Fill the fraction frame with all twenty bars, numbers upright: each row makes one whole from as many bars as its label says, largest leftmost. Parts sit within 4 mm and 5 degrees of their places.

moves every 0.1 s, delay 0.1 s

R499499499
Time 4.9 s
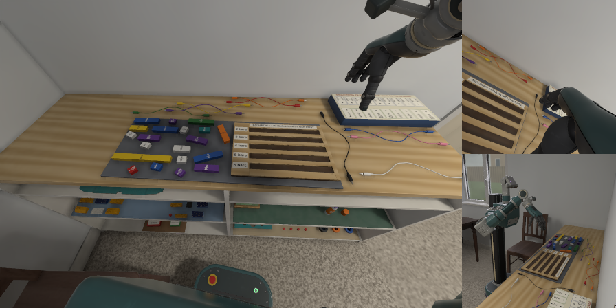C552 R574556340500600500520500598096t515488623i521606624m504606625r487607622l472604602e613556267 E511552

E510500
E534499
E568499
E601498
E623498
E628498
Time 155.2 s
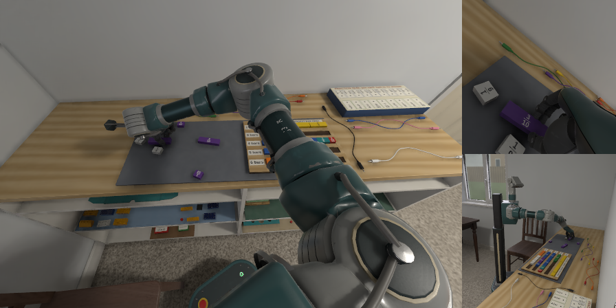C552 R432625367500600505498495600019t515530623i523565625m506565625r490540562l479539556e513554337 E468552

R499483498t503532487i498482494m500483493r500500497l500501498
Rt503529489i498485495m499485494l500500498
R500499499t502526490i498487495m499487494r499501497l500500498
Rt502523492i498488496m499488495l500501498
R502499499t501520493i499490497m500490496
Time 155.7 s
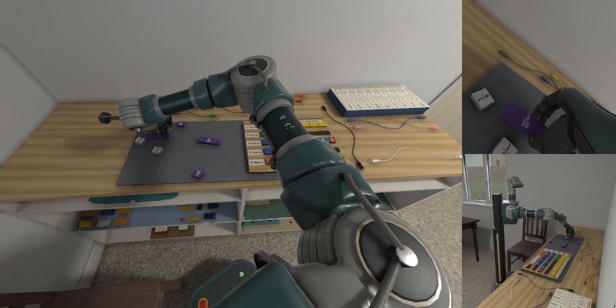C552 R432620367500600505498495600020t515529624i523564625m506564625r490541558l479540553e513551337 E468552

R515497499r500501498l500501499
R531494501t501521493l500501499
R549494503t502522493i498489497m499489496r500501499
R561497504
R567499504500499500500
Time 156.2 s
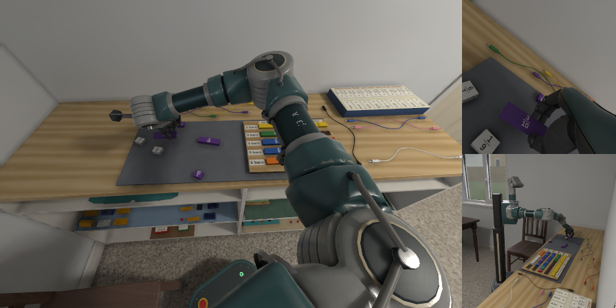C552 R446618368500600505498495600020t515529624i523564625m506564625r490542556l478542551e531549339 E468552

R567499504
R567500504500499500500
R567500504
R568499504t501521493i499490497m500490496r500501500
R567499504500500501500e564500472
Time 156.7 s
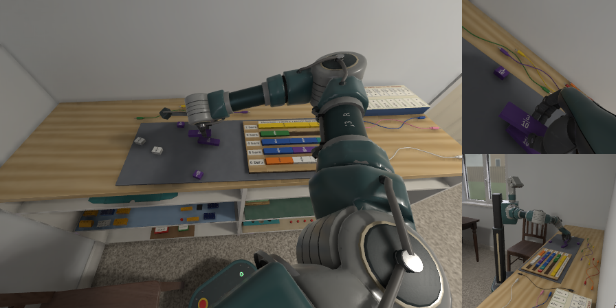C552 R481618371499600505497495600020t515529624i523565625m506564625r490542556l478542551e565549332 E468552

R567499504500499501500e562502466
R567500504
R567500504
R567499504
R567499505
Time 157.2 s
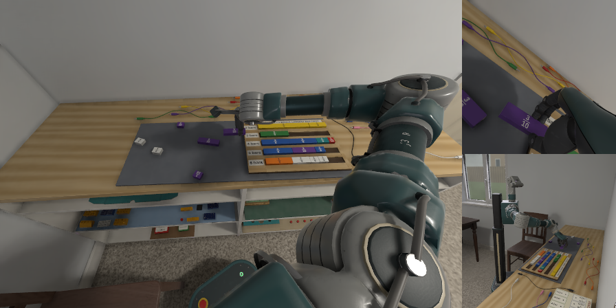C552 R515619374498600505496495600020t515529624i523564625m507565625r490543556l478542551e594553312 E468552

R567499505500499500500
R567499504
R567499504e527511452
R567499504501500501500e522512454
R566500505
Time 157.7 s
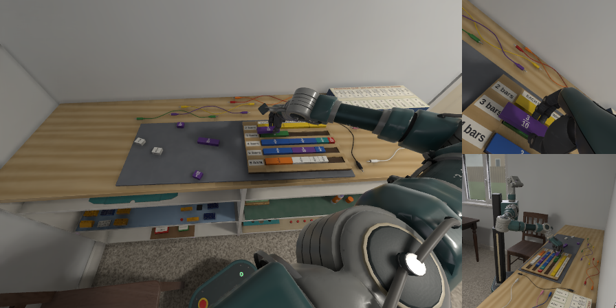C552 R549619376498600505495495600020t515529624i523564625m507565625r490543556l478542551e610558288 E468552

R561503504
R552505503500499500500
R538507502
R525508502
R512506501
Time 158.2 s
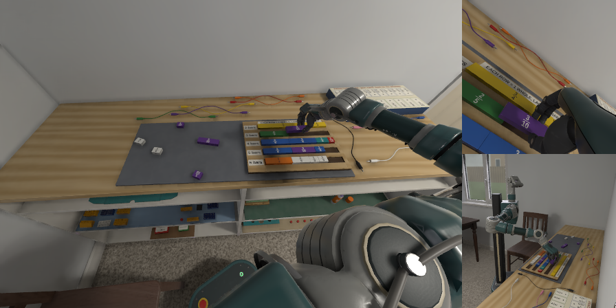C552 R576621378497600505494495600020t515529624i523564625m507565625r490543556l478542551e613559278 E468552

hold
hold
hold
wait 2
R498499499
Re500505499
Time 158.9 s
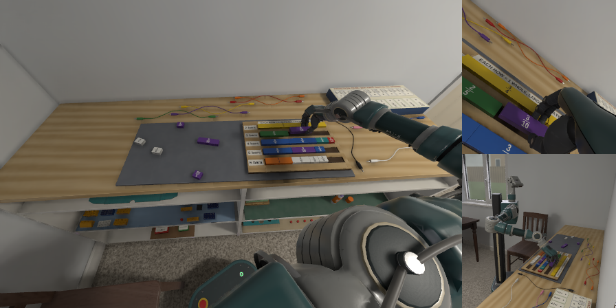C552 R578622379497600505494495600020t515529624i523564625m507565625r490543556l478542551e613559277 E468552

hold
hold
hold
R499504499501501500500
R499508499
R499510498500501500500
